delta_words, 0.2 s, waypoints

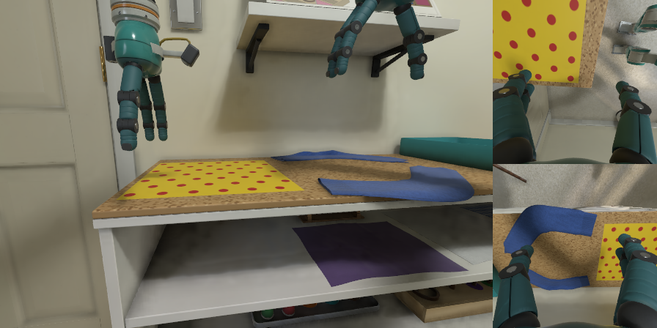R 208 -83 368, 0 100 0, -98 0 -19, 126, tips 0 -74 146, 12 72 147, -12 72 147. L -152 20 333, -1 100 -1, 17 -1 -99, 126, tips 0 73 146, 12 -72 147, -12 -72 147. Base. Camera 896, 0 19 98, 100 0 0

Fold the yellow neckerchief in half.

R left 13 down 11 ccw 8 close 20t500512500i500488500m500488500 L down 4 tipaway 0 close 20t500488500i500512500m500512500 B500500500
